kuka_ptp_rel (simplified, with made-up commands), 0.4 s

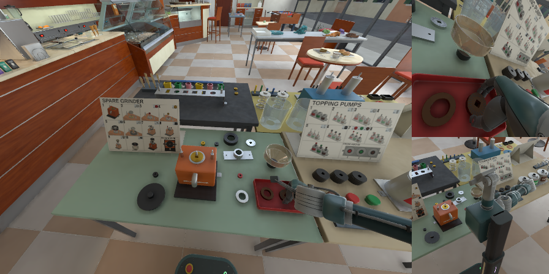R joints 81 78 -122 126 20 -66 110, 403 -329 19, 0 1 -100, 82 -57 -1, 49, tips 15 13 124, 24 77 125, 6 76 125, -10 43 56, -22 41 51. Torso joints 693. Base. Head 6 46. Camera 132 3 636, 69 7 -72, 10 -99 0

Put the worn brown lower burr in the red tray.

PTP_REL {A1 1.03, A2 1.23, A3 0.81, A4 1.45, A5 1.25, A6 -0.75, A7 -1.79}
GRIP(54.2)
SET_thumb({thumb_x -0.1, thumb_y -13.8, thumb_z 1.1})
SET_index({index_x 1.1, index_y 9.4, index_z 1.0})
SET_middle({middle_x -0.1, middle_y 6.6, middle_z 1.2})
